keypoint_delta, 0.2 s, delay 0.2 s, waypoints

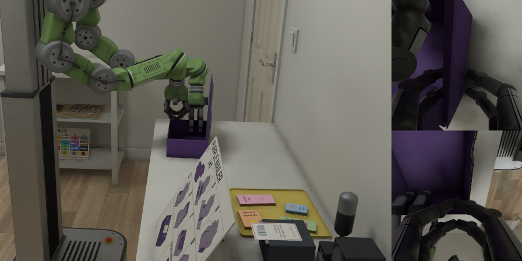R -50 594 1779, 0 95 31, -100 0 -1, 0, tips 18 -10 142, 18 1 141, -18 4 141, -18 -6 141. L 33 657 1801, 2 93 -37, -5 37 93, 31, tips 18 24 147, 18 -23 147, -18 -24 146, -18 24 147. Base. Camera 689, 2 34 94, 100 -5 0

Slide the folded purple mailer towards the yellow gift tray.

R500500500505500500496500500t500494502i500507503m500506503r500493503 L500500501501499495501502504t500500500i500500500m500500500r500500500 B500500500
